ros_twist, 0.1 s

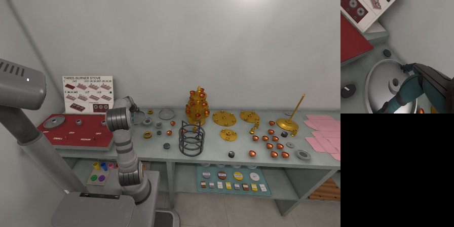R 511 111 1002, -5 1 -100, 100 -1 -5, 81, tips 15 -15 102, 19 106 95, 3 107 96. Base. Camera -298 -236 1678, 78 9 -61, 8 -100 -4

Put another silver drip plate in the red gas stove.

twist: {linear: {x: 0.000, y: 0.000, z: 0.000}, angular: {x: 0.00, y: 0.00, z: 0.00}}
gripper: {position: 0.081}
thumb: {thumb_x: 0.000, thumb_y: 0.000, thumb_z: 0.000}
index: {index_x: 0.000, index_y: 0.000, index_z: 0.000}
middle: {middle_x: 0.000, middle_y: 0.000, middle_z: 0.000}
cmd_vel: {linear: {x: 0.000, y: 0.209}, angular: {z: 0.00}}
